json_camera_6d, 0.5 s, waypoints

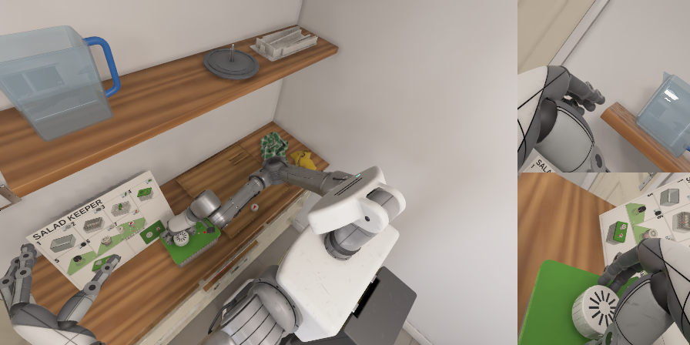R -307 257 961, -15 58 80, -93 18 -31, 69, tips 12 8 134, 26 94 136, 7 93 136, -11 44 70. L -311 142 404, -12 -69 71, 92 19 34, 104, tips 9 10 133, 25 -112 135, 6 -113 135, -11 -113 131. Base. Camera 1083, 15 -61 -78
{"right": {"position": [-0.307, 0.257, 0.961], "rotation": [0.326, 0.792, -0.516, -0.933, 0.180, -0.313], "gripper": 0.069, "thumb": [0.012, 0.008, 0.134], "index": [0.026, 0.094, 0.136], "middle": [0.007, 0.093, 0.136], "ring": [-0.011, 0.044, 0.070]}, "left": {"position": [-0.311, 0.142, 0.404], "rotation": [0.368, -0.697, -0.615, 0.922, 0.189, 0.338], "gripper": 0.104, "thumb": [0.009, 0.010, 0.133], "index": [0.025, -0.112, 0.135], "middle": [0.006, -0.113, 0.135], "ring": [-0.011, -0.113, 0.131]}, "base": [0.000, 0.000, 0.000]}

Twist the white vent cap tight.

{"right": {"position": [-0.309, 0.255, 0.960], "rotation": [0.968, 0.250, 0.009, -0.192, 0.764, -0.616], "gripper": 0.069, "thumb": [0.012, 0.008, 0.134], "index": [0.026, 0.094, 0.135], "middle": [0.007, 0.094, 0.135], "ring": [-0.011, 0.044, 0.071]}, "left": {"position": [-0.311, 0.142, 0.404], "rotation": [0.369, -0.697, -0.615, 0.922, 0.190, 0.339], "gripper": 0.104, "thumb": [0.009, 0.010, 0.133], "index": [0.025, -0.112, 0.135], "middle": [0.006, -0.113, 0.135], "ring": [-0.011, -0.113, 0.131]}, "base": [0.000, 0.000, 0.000]}
